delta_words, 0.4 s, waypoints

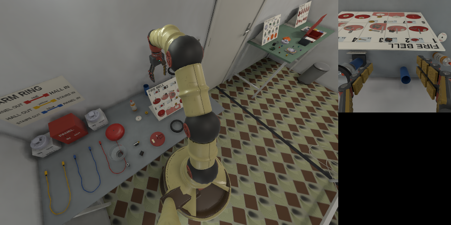R -78 617 716, 1 100 0, -79 0 -61, 100. Base. Camera 932, 0 85 53, 100 0 0

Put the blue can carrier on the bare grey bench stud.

R left 104 down 62 away 72 ccw 1 B500500500
